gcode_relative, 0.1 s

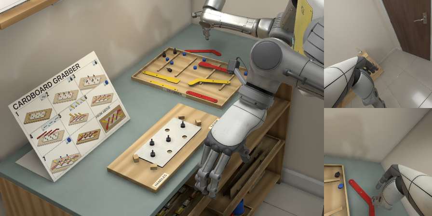R 392 -809 95, -3 -6 -100, 24 -97 5, 12, tips 15 30 134, 17 70 135, 7 47 80, -11 43 72. L 325 506 480, 0 0 -100, -64 -76 0, 104, tips 9 10 133, 25 -112 135, 6 -113 135, -11 -113 131. Base. Camera 345 1254 1159, 10 -81 -58, -99 -10 -4

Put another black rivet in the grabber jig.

T1 G91 G1 X5.4 Y6.0 Z2.0 A-0.1 B0.5 C3.8 S12.3
